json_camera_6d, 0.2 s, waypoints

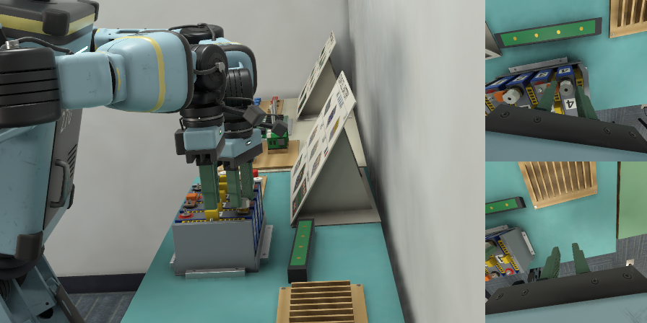R -49 59 1200, 9 97 24, -9 25 -96, 24. L -1 67 1435, 9 96 26, -48 27 -84, 36. Base. Camera 572, -9 -96 -26
{"right": {"position": [-0.049, 0.059, 1.200], "rotation": [0.992, -0.064, -0.109, -0.090, 0.251, -0.964], "gripper": 0.024}, "left": {"position": [-0.001, 0.067, 1.435], "rotation": [0.874, 0.052, -0.483, -0.478, 0.269, -0.836], "gripper": 0.036}, "base": [0.000, 0.000, 0.000]}

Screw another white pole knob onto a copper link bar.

{"right": {"position": [-0.049, 0.058, 1.200], "rotation": [0.992, -0.063, -0.111, -0.091, 0.262, -0.961], "gripper": 0.024}, "left": {"position": [-0.003, 0.055, 1.436], "rotation": [0.874, 0.052, -0.484, -0.479, 0.269, -0.836], "gripper": 0.036}, "base": [0.000, 0.000, 0.000]}
